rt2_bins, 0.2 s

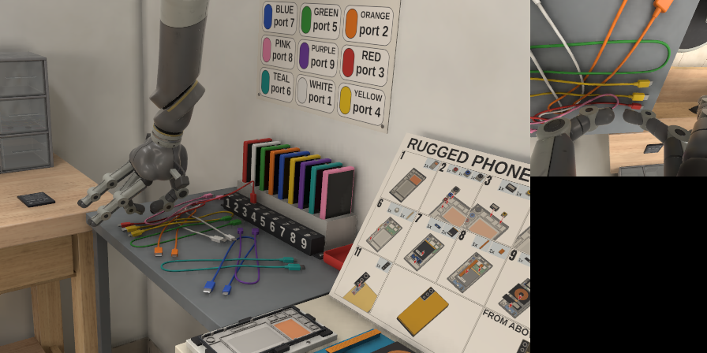R 584 42 34, 4 35 -94, -94 34 9, 12, tips 0 -19 158, 30 125 157, 0 17 160, -30 125 156. Base. Camera -263 -810 473, 80 53 -29, 56 -83 4

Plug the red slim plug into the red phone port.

0 128 128 126 128 128 128 235 128 128 128 128 128 128 128 128 128 128 128 128 128 128 128
